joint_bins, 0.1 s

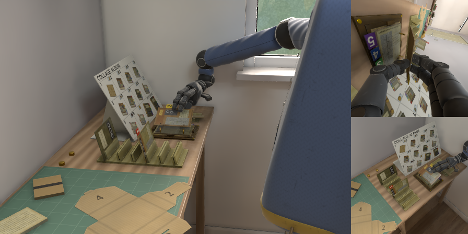R joints 79 59 -102 59 -68 80 -10, 778 -507 86, -1 96 -27, -18 26 95, 0, tips 0 -10 176, 15 10 178, -15 10 178. Torso joints 672. Base. Camera -86 861 654, 51 -79 -35, -85 -53 -2

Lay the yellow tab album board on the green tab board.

125 128 132 128 127 125 130 0 128 128 128 128 128 128 128 128 128 128 128 128 128
